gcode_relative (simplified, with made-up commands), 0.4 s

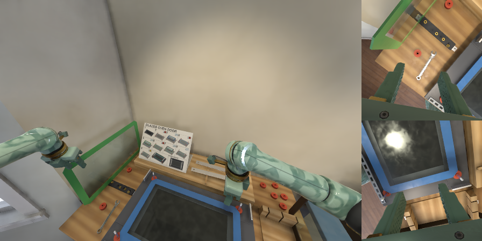R 365 -179 373, 0 0 -100, 92 -39 0, 50. L 487 487 381, 25 3 -97, 11 -99 0, 51. Base. Head 0 30. Camera 108 0 844, 87 0 -50, 0 -100 0

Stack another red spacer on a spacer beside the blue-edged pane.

T1 G91 G1 X-0.2 Y-0.5 Z-39.5
T2 G91 G1 X-0.2 Y0.2 Z-39.4
